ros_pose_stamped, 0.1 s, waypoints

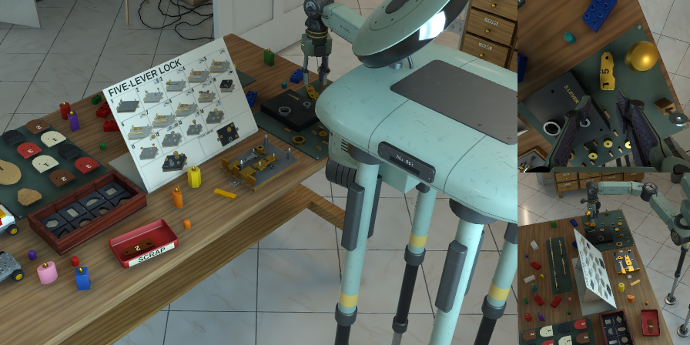R 688 -379 889, 0 1 -100, -52 -85 -1, 42. Base. Camera -488 1015 1960, 56 -54 -63, -70 -71 0
pose: {position: {x: 0.6877, y: -0.3794, z: 0.8891}, orientation: {x: -0.963, y: 0.271, z: 0.003, w: 0.005}}
gripper: {position: 0.0416}
base: {forward: 0.0000, left: 0.0000, turn_left: 0.000}

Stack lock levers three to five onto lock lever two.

pose: {position: {x: 0.6940, y: -0.3934, z: 0.8286}, orientation: {x: -0.966, y: 0.257, z: 0.000, w: -0.002}}
base: {forward: 0.0001, left: 0.0005, turn_left: 0.000}
